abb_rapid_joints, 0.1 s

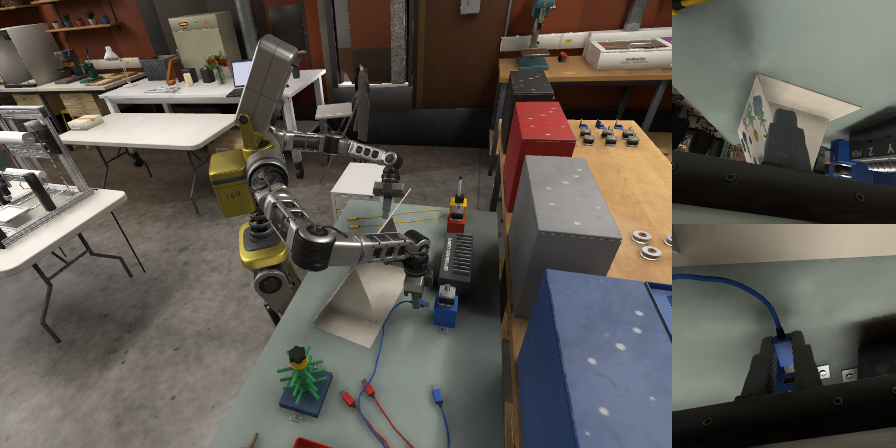R joints 103 80 -125 97 87 -66 51, 389 -461 925, 4 -3 -100, 54 84 0, 17. L joints 71 12 -80 68 111 -74 -75, 435 -76 971, -36 -56 -74, 84 -55 0, 0. Torso joints 483. Base. Camera 73 -1121 1719, 13 81 -57, 97 -23 -10
T_ROB_R: MoveAbsJ [103.4,80.0,-125.1,97.4,86.8,-66.2,50.5], vmax, fine, tool0;
T_ROB_R: g_MoveTo 16.7;
T_ROB_L: MoveAbsJ [70.7,12.1,-80.3,68.3,110.7,-73.9,-74.9], vmax, fine, tool0;
T_ROB_L: g_MoveTo 0.0;
Set_torso [483.5];
Set_base [0.0,0.0,0.0];

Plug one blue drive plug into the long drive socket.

T_ROB_R: MoveAbsJ [102.7,79.6,-124.8,94.9,88.5,-65.8,48.0], vmax, fine, tool0;
T_ROB_R: g_MoveTo 0.0;
Set_base [-0.1,0.0,0.0];
